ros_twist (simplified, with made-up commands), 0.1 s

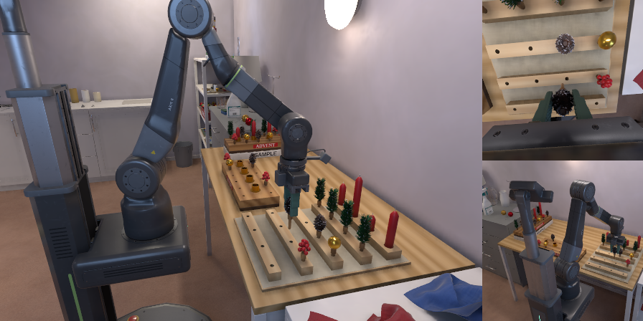R 455 -143 138, 0 0 -100, 0 -100 0, 33. Base. Camera 163 -826 550, 20 92 -35, 97 -22 -1

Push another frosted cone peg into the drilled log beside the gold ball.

twist: {linear: {x: -0.033, y: 0.218, z: 0.053}, angular: {x: 0.00, y: 0.00, z: 0.00}}
gripper: {position: 0.030}
cmd_vel: {linear: {x: 0.000, y: 0.000}, angular: {z: 0.00}}
